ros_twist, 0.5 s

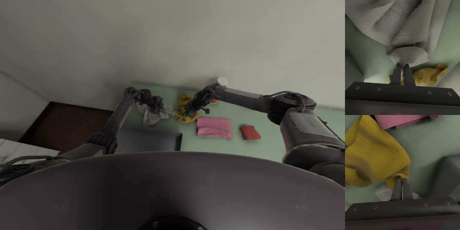R 490 -78 76, 0 43 -90, -98 16 8, 3. L 528 65 74, 9 -41 -91, 97 -18 18, 6. Base. Head 0 62. Camera 121 0 782, 47 0 -89, 0 -100 0

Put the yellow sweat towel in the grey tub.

right_twist: {linear: {x: 0.004, y: 0.000, z: 0.007}, angular: {x: 0.06, y: 0.32, z: 0.00}}
right_gripper: {position: 0.000}
left_twist: {linear: {x: -0.005, y: 0.007, z: 0.007}, angular: {x: -0.10, y: -0.59, z: 0.01}}
left_gripper: {position: 0.000}
cmd_vel: {linear: {x: 0.000, y: 0.000}, angular: {z: 0.000}}
head: {pan: 0.00, tilt: 0.00}
